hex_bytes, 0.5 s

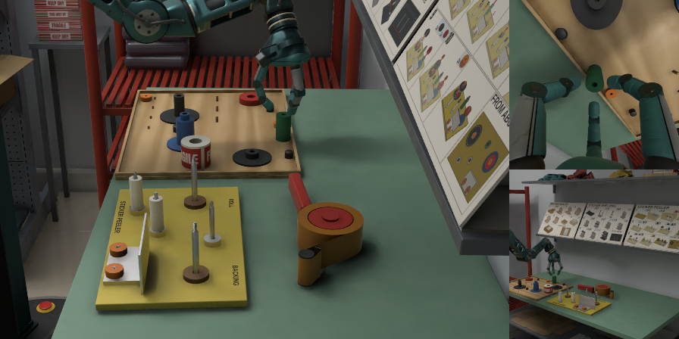R 66 597 1530, 0 100 0, -46 0 89, 44, tips 0 -30 152, 26 15 152, -26 15 152. Base. Camera 688, 0 44 90, 100 -1 0

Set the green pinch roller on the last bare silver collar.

7F2807960800800800B48800800800800800800800800800800800800
